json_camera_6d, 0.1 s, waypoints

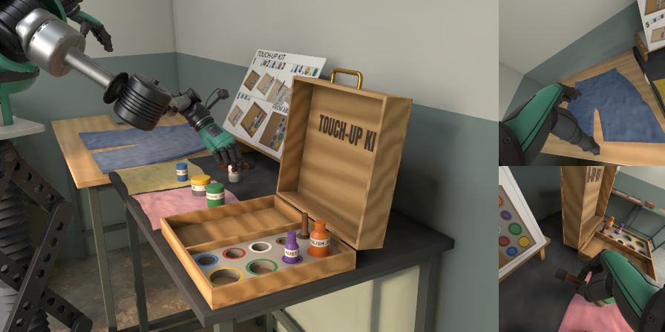R -35 1 1337, 33 83 45, 55 22 -81, 1, tips 15 36 124, 16 60 125, 6 44 66, -10 41 59, -22 41 53. L -533 -403 1683, 4 95 31, -67 25 -70, 96, tips 15 12 123, 21 -106 124, 4 -106 125, -13 -107 122, -28 -104 102. Base. Camera 509, -3 -95 -31
{"right": {"position": [-0.035, 0.001, 1.337], "rotation": [0.767, -0.515, 0.383, 0.549, 0.218, -0.807], "gripper": 0.001, "thumb": [0.015, 0.036, 0.124], "index": [0.016, 0.060, 0.125], "middle": [0.006, 0.044, 0.066], "ring": [-0.010, 0.041, 0.059], "little": [-0.022, 0.041, 0.053]}, "left": {"position": [-0.533, -0.403, 1.683], "rotation": [0.740, 0.185, -0.647, -0.672, 0.254, -0.696], "gripper": 0.096, "thumb": [0.015, 0.012, 0.123], "index": [0.021, -0.106, 0.124], "middle": [0.004, -0.106, 0.125], "ring": [-0.013, -0.107, 0.122], "little": [-0.028, -0.104, 0.102]}, "base": [0.000, 0.000, 0.000]}

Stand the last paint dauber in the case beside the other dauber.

{"right": {"position": [-0.034, 0.003, 1.306], "rotation": [0.651, -0.505, 0.566, 0.716, 0.161, -0.680], "gripper": 0.000, "thumb": [0.015, 0.042, 0.123], "index": [0.016, 0.055, 0.124], "middle": [0.006, 0.044, 0.065], "ring": [-0.010, 0.041, 0.060], "little": [-0.021, 0.040, 0.054]}, "left": {"position": [-0.533, -0.403, 1.682], "rotation": [0.747, 0.184, -0.639, -0.664, 0.256, -0.702], "gripper": 0.096, "thumb": [0.015, 0.012, 0.123], "index": [0.021, -0.106, 0.124], "middle": [0.004, -0.106, 0.125], "ring": [-0.013, -0.107, 0.122], "little": [-0.028, -0.104, 0.102]}, "base": [0.000, 0.000, 0.000]}
